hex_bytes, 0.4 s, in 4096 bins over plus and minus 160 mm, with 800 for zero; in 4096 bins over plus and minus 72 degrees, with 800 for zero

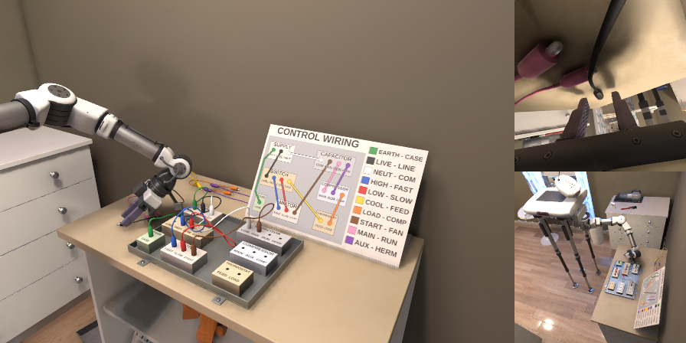R -383 536 913, -72 65 -23, 30 0 -95, 36. Base. Camera 560, 0 39 92, 100 -1 0

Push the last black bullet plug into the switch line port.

8428028457FF7FC800FFA800800800
